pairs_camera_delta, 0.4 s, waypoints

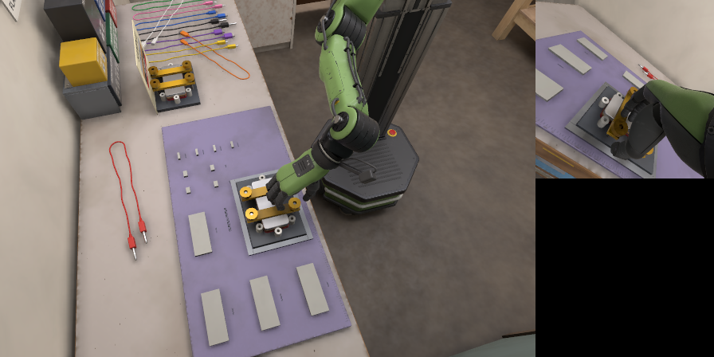R 59 50 733, -2 51 86, -95 26 -18, 46, tips 15 16 124, 21 77 126, 4 77 125, -13 78 122. Base. Camera 728, 1 -51 -86

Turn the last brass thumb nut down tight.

position x=+29 y=+31 z=-21 rotation rx=-1.3 ry=+4.0 rz=-3.0 grip=-1 thumb thumb_x=+0 thumb_y=+0 thumb_z=+0 index index_x=+0 index_y=+0 index_z=+0 middle middle_x=+0 middle_y=+0 middle_z=+0 ring ring_x=+0 ring_y=+0 ring_z=+0 | base forward=+0 left=+0 turn_left=+0.0
